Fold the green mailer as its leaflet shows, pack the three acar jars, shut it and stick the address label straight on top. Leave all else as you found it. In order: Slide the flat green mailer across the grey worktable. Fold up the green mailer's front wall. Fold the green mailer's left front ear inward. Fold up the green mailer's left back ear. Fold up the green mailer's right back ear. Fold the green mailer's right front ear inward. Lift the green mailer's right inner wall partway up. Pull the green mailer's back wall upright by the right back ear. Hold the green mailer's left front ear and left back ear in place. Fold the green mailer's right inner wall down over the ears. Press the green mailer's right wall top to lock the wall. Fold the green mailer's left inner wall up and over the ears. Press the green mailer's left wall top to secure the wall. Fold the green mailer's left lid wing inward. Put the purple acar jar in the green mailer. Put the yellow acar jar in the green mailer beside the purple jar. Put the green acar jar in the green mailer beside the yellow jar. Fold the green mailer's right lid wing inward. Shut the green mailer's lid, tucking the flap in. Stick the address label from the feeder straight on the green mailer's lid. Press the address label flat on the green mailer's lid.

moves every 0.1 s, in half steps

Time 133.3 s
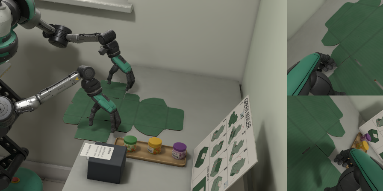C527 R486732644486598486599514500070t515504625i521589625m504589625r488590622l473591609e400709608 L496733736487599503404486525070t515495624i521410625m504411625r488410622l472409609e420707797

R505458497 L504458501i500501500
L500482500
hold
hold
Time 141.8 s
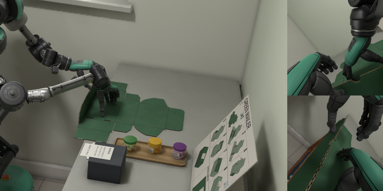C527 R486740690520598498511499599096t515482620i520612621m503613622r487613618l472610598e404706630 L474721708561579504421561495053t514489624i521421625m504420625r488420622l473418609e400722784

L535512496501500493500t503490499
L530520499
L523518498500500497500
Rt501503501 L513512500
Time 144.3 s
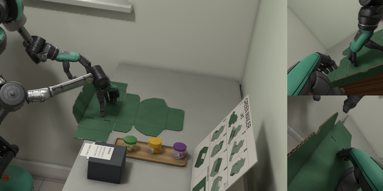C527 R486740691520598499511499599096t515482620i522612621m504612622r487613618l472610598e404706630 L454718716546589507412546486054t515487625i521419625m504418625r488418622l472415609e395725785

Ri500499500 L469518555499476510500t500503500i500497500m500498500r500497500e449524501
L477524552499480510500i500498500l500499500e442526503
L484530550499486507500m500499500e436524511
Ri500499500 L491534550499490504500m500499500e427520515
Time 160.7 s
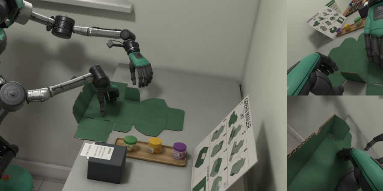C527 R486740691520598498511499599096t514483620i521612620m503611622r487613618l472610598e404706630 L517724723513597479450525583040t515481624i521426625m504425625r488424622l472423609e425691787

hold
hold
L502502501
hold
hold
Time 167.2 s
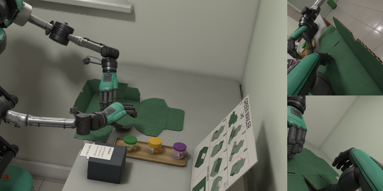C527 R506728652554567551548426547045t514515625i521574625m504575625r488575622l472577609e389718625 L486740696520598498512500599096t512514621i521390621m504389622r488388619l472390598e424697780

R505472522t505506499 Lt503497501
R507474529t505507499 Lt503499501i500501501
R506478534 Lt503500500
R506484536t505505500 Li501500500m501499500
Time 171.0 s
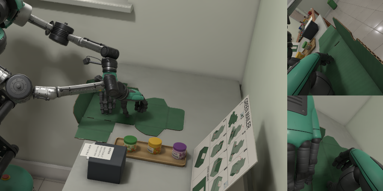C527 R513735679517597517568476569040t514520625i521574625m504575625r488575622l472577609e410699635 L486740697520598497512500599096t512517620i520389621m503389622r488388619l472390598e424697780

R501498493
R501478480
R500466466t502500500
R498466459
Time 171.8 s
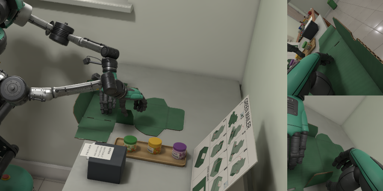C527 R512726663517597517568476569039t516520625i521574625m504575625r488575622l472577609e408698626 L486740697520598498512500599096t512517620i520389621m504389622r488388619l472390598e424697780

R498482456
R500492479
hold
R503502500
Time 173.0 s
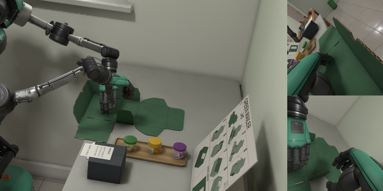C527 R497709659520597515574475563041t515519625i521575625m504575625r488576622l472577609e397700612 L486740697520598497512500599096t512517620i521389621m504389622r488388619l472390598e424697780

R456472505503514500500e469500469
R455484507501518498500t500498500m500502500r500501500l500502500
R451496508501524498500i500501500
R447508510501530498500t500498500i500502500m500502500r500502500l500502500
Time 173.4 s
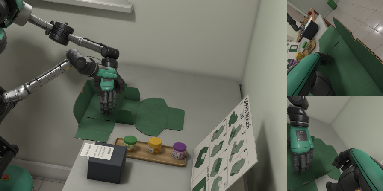C527 R487705660524596513581473552044t515518625i521576625m504576625r488576622l472579609e390702606 L486740697520598497512500599096t512517620i521389621m504389622r488388619l472390598e424697780

R443516512500534497500
R439522514500536497500t500498500i500502500m500502500r500502500l500502500
R439524514500538497500m500501500
R440524512501540496500t500498500i500502500m500502500r500502500l500502500
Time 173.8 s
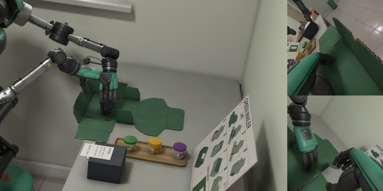C527 R474709663529595506591470530048t515516625i521578625m504578625r488578621l472581609e380706603 L486740697520598498512500599096t512517620i521389621m504389622r488388619l472390598e424697780

R442524513501540496500m500501500
R440526515500540497500t500498500i500502500m500502500r500502500l500502500
R440526515500538497500
R440526512500538497500t500498500i500502500m500502500r500502500l500502500
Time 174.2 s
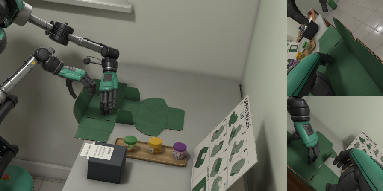C527 R462714665534594498594466503052t515514625i521580625m504580625r488580621l472583609e373713605 L486740697520598498512500599096t512517620i521389621m504389622r488388619l472390598e424697780

R440526512500540497500r500502500
R442526513500540497500t500498500i500502500m500502500r500502500
R444526513500538497500l501501500
R450526510500536497500t500498500i500502500m500502500r500502500
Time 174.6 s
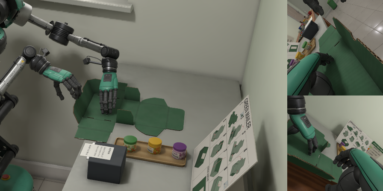C527 R449718667535593489590463477056t515512625i521582625m504582625r487582621l472585609e370720612 L486740697520598498512500599096t512517620i521389621m504389622r488388619l472390598e424697780

R458528504498534499500i500501500m500501500l500501500e497522529
R468530494500530500500t501498500i500501500m500501500l500501500e496516520
R480532486500526500500r500501500
R491538479498522499500t500498500i500502500m500502500r500502500l500502500
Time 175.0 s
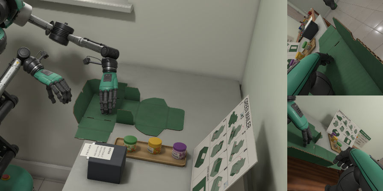C527 R441724666534592482582462457059t515510625i521583625m504583625r487584621l472586609e368724616 L486740697520598498512500599096t512517620i521389621m503389622r488388619l472390598e424697780

R502544479497518497500
R511554483497512497500t500496500i500504500m500504500r500504500l500503500
R521562494497504497500
R527556499497500495500t500495500i500504500m500504500r500504500l500503499
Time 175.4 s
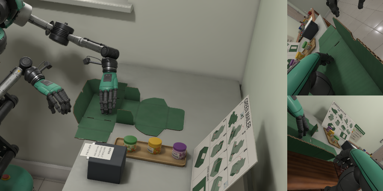C527 R443734663535591478577459451066t515507625i521587625m504587625r487588621l472590609e364725616 L486740697520598498512500599096t512517620i521389621m504389622r488388619l472390598e424697780

R530540499495496493500i500503500m500503500r500503500
R535520496497488495500t500497500i500503500m500503500r500503500l500503499e504486483
R545500493500478497500e508474465
R551488493500468500500
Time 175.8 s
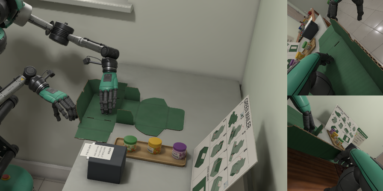C527 R450739662540589479579455458073t515503625i521590625m504591625r487591622l472592608e364722613 L486740697520598498512500599096t512517620i521389621m504389622r488388619l472390598e424697780

R549486497500462500500
R546484505502462504500i501500500r500498500l500498501
R538482511502462510500t500506500i501498500m500498500
R534478516504464514500t500511500i500495500m500496500r500495500l500495501
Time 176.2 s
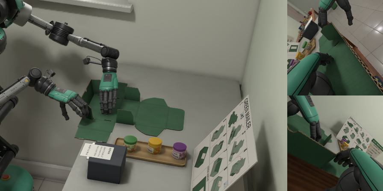C527 R459736663541591490589458480071t515504625i521588626m504591625r487590621l472591608e366716605 L486740697520598497512500599096t512517620i521389621m504389622r488388619l472390598e424697780

R529476519503466518500t501518500i500491500m500494500
R521480518503474515500t501519498i500489499m500492499
R511488512502486510500t500494500i501502500m500499500
Rt499488500i501508500
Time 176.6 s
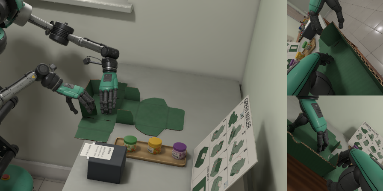C527 R463732666533595498594467496046t516520624i521579625m504583625r487586621l472588609e371712603 L486740697520598497512500599096t512517620i521389621m504389622r488388619l472390598e424697780

Ri501509500
Ri500506499
R503502500i500503500
hold
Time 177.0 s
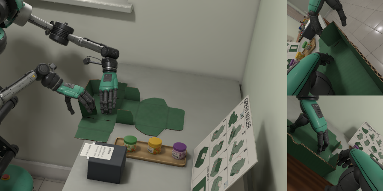C527 R463732666532595499595468496063t515509624i521588625m504586625r487586621l472588609e371712603 L486740697520598497512500599096t512517620i521389621m504389622r488388619l472390598e424697780

R503504500
Ri501499500
hold
Ri501498500
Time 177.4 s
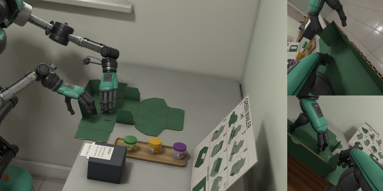C527 R463732666532595499595468496064t515509624i521588625m504586625r487586621l472588609e371712603 L486740697520598497512500599096t512517620i521389621m504389622r488388619l472390598e424697780

Ri500498500
R503500503t500503500i500497500m500497500r500497500l500497500
R510494513500494506500t500501500i500499500m500499500r500496500
R513490524499490510500t500506500i500497500m500498500r500495500l500496500
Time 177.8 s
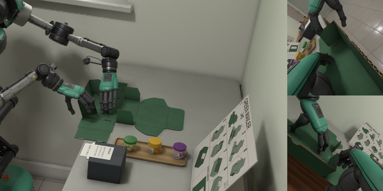C527 R463732667531595499595469497060t515510624i521585625m504584625r487584621l472585609e372712603 L486740697520598497512500599096t512517620i520389621m503389622r488388619l472390598e424697780

R511490530499490510500t501513499i500493500m500497500r500495500l500496500
R507494529499494507500t501513499i500493500m500496500
R504496527t501517497i500490499m500493499r500495500l500496500
R502498525500498503500t501516497i500490499m500492499r500495500l500495500e517502511
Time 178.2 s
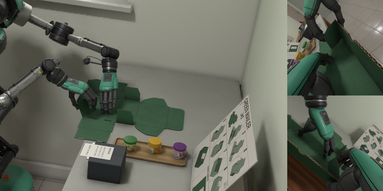C527 R464730673526597500596474502041t515522624i521577625m504579625r487578622l472580609e377713607 L486740697520598497512500599096t512517620i521389621m504389622r488388619l472390598e424697780

R500500521
R500500518t501513497i500491499m500493499r500494500l500494500
R498500514t501511498i500491499m500494500r500493500l500494500
R500500513t501510498i500492499m500494500r500493500l500494500
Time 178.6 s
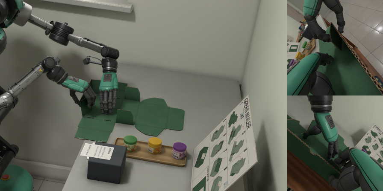C527 R464730677526597500597474503020t515534622i521567624m504570624r487571622l472573609e380713609 L486740697520598497512500599096t512517620i521389621m504389622r488388619l472390598e424697780

R502500510t501509498i500493499m500495500r500495500l500495500
R506500505t501509498i500494499m500495500r500495500l500495500
R507498504t501509497i500495499m500495499r500496500l500495500
R507498504t502509497i500495499m500496499r500496500l500496500
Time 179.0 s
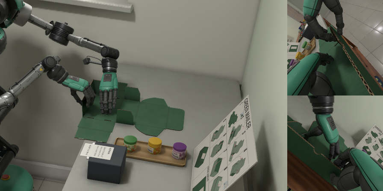C527 R464730678526597500597474503008t515539621i521561624m504564624r487564622l472566609e380714610 L486740697520598497512500599096t512517620i521389621m504389622r488388619l472390598e424697780

R507498504t502509497i500495499m500496499r500496500l501496500
R507498504
Rt502509497i500494498m500498500r500498500l500498500
Rt502510497m500498500r500498500l500498500
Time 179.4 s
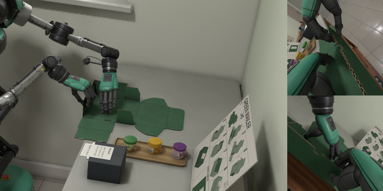C527 R465730678525597500597475502006t515539621i521560624m504560623r488560622l473562609e381714611 L486740697520598497512500599096t512517620i521389621m504389622r488388619l472390598e424697780

hold
Ri499493498
Rt502511496m500499500r500499500l500499500
Ri500492498r500499500l500499500
Rm500499500r500499500l500499500
R504500501t503511496r500499500l500499500
R503500500t503512496i500491497m500499500r500499500l500499500
R503500497t502509497i500494498
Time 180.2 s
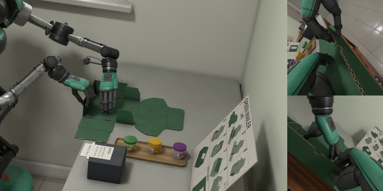C527 R465730678526597500597474502004t515540622i521560625m504558623r488557622l472559609e381714611 L486740697520598497512500599096t512517620i521389621m503389622r488388619l472390598e424697780

R504502495t500503499i500498499
R502502494t499500500i499500500m500501500r500501500l500501500
R502502491t499499500i500501500r500502500l500502500
R503502490t499500500i500499500r500501500l500501500
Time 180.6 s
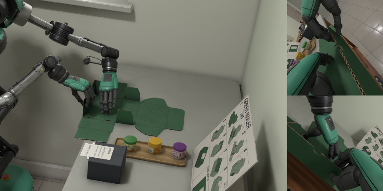C527 R465730677526597500597474503007t515538622i521561625m504558623r488558622l472560609e380713610 L486740697520598498512500599096t512517620i520389621m503389622r488388619l472390598e424697780

R503502490t499500500i500500499m500501500r500501500l500501500
R502502488t499499499i500501500m500503500r500503500l500503500
R503504487t499490500i500509500m500509501r500509500l500511500
R503502484t499494500i500505500m500504501r500507500l500506500
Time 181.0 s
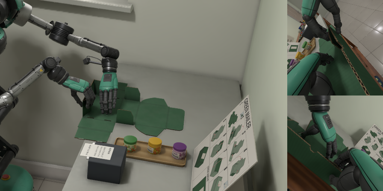C527 R465730675526597500597474503016t515533623i521565625m504562624r487562622l472565609e379713608 L486740697520598498512500599096t512517620i520389621m503389622r488388619l472390598e424697780

R503500481t499488501i500509500m500507501r500509500l500509500
R501492480t500491501r500505500l500504500
R498478480501500498500t500486500i500509500m500510501r500509500l500509500
R493462481t500491500i500502500m500505500r500504500l500504500
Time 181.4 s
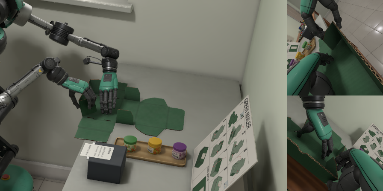C527 R465728671526597501596474503039t515519624i521575625m504571625r487572622l472574609e377711605 L486740697520598498512500599096t512517620i520389621m503389622r488388619l472390598e424697780

R489450482500500497500t500490500i500505501m500508501r500507500l500507500
R489446485t501495500i500507500m500509500r500508500l501506500
R494464492t501498500i500505500l501506500
R500486497m500504500r500504500l500504500
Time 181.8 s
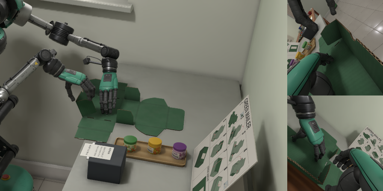C527 R462718668528596501596472503056t515511624i521582625m504581625r487581622l473582609e377708603 L486740697520598498512500599096t512517620i520389621m503389622r488388619l472390598e424697780

R503500500500500500500
hold
hold
Rt500500501
hold
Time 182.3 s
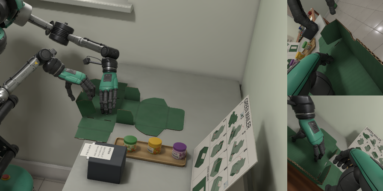C527 R462718668528596501596472503057t515511624i521582625m504582625r487582622l472585609e377708602 L486740697520598497512500599096t512517620i520389621m503389622r488388619l472390598e424697780

R503500500e494522516
Re487548537
Re482562553
Re480562561
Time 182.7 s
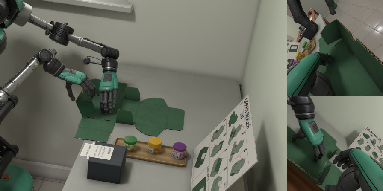C527 R462718668528596501596472503057t515511625i521582625m504582625r487582622l472585609e375716609 L486740697520598497512500599096t512517620i520389621m503389622r488388619l472390598e424697780

Re479558568
Re478554573
Re482542561
hold
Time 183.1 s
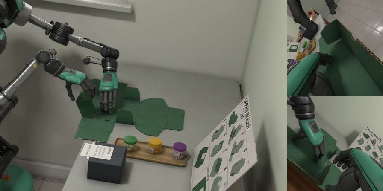C527 R462718668528596501596472503057t515511625i521582625m504582625r487582622l472585609e371726622 L486740697520598497512500599096t512517620i520389621m503389622r488388619l472390598e424697780

hold
hold
R498508477504488493500
R495514456507476485500
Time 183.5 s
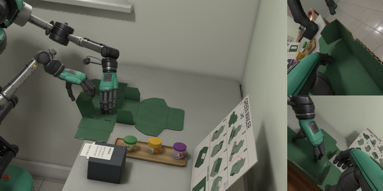C527 R462718667529596502595471505057t515511625i521582625m504582625r487582622l472585609e369727621 L486740697520598497512500599096t512517620i521389621m504389622r488388619l472390598e424697780

R495518444509470484500t500504500i500497500m500499500
R497518445510470482500t500501500i500499500
R497518445510468482500
R497520445510468482500r500499500l500499500
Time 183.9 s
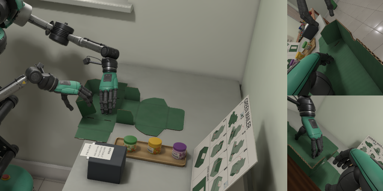C527 R461722656539591516588458524054t515512625i521581625m504581625r487582622l472585609e352721608 L486740697520598497512500599096t512517620i520389621m503389622r488388619l472390598e424697780

R500518445508468481500
R500520445510470482500e458436441
R500518445510472482500e471448457
R501518446509472484500e482482487
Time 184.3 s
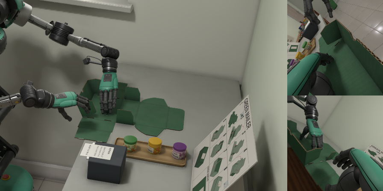C527 R460725646545584530574446539054t515512625i521581625m504581625r487582622l472584609e342709596 L486740697520598497512500599096t512517620i520389621m503389622r488388619l472390598e424697780

R501518446509472484500t500501500i500499500m500499500
R501518449510470482500
R499520452510468482500
R501518456509470484500
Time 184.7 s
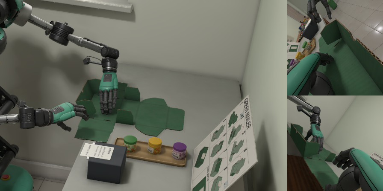C527 R460728635547576545558435549053t515513625i521580625m504581625r487582622l472584609e343715602 L486740697520598497512500599096t512517620i520389621m503389622r488388619l472390598e424697780

R502526467506478487500
R503536481502486491500
R504546495501494496500
R506548502500498500500
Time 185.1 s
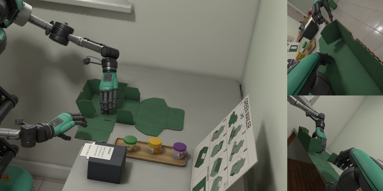C527 R460735630547570553547429553053t515513625i521580625m504581625r487582622l472584609e347720606 L486740697520598498512500599096t512517620i520389621m503389622r488388619l472390598e424697780

R512540510
R520526517e517504504
R534514528
R543502536
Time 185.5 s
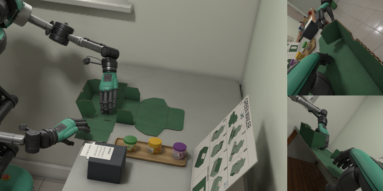C527 R464741634547571553547429553053t515513625i521580625m504581625r487582622l472584609e351721608 L486740697520598498512500599096t512517620i520389621m503389622r488388619l472390598e424697780

R533468533497494503500
R514434520495486503500
R507416514493480505500
R506418518492478506500
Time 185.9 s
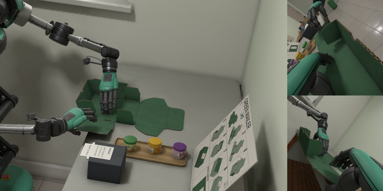C527 R468730639541573554544432559053t515513625i521580625m504581625r487582622l472584609e358718605 L486740697520598498512500599096t512517620i520389621m503389622r488388619l472390598e424697780

R505424531489476507500
R505428544489474507500t499501499e552462479
R507432551490476505500
R507440551490478505500
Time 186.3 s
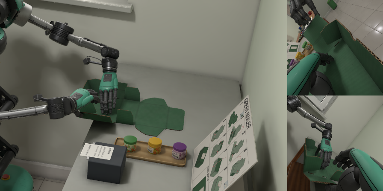C527 R468715647528579554535439571054t514512624i521580625m504581625r487582622l472584609e369711601 L486740697520598497512500599096t512517620i520389621m504389622r488388619l472390598e424697780

R506446560490476505500
R507452572490476505500t501502500
R509462579489476504500
R509472579489476504500
